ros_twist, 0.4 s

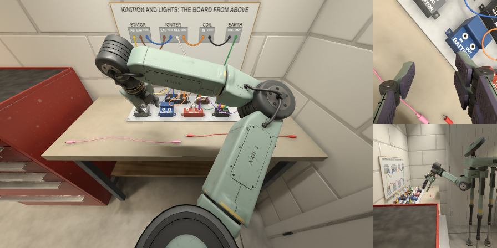R 658 154 141, 48 0 -88, 68 -64 37, 50. Base. Head 0 43. Camera 239 0 439, 73 0 -68, 0 -100 0

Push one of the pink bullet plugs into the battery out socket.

twist: {linear: {x: -0.060, y: -0.082, z: -0.023}, angular: {x: -0.23, y: 0.41, z: 0.53}}
gripper: {position: 0.050}
cmd_vel: {linear: {x: 0.000, y: 0.000}, angular: {z: 0.000}}
head: {pan: 0.00, tilt: 0.00}
